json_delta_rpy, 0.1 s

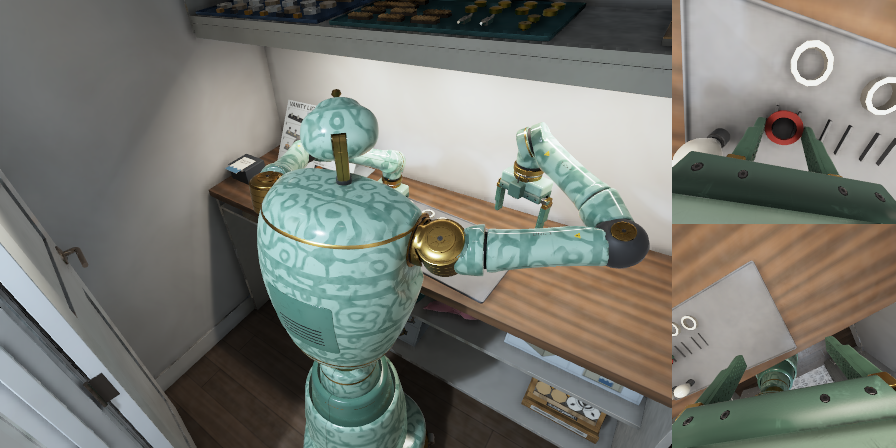R 370 -336 1087, -2 0 -100, -39 -92 1, 110. L 498 97 868, 0 1 -100, -12 -99 -1, 51. Base. Camera -541 -443 1772, 62 48 -63, 54 -83 -10

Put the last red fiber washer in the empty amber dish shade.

{"left": {"position": {"x": 0.3, "y": 0.6, "z": 13.0}, "grip": 0.42}}
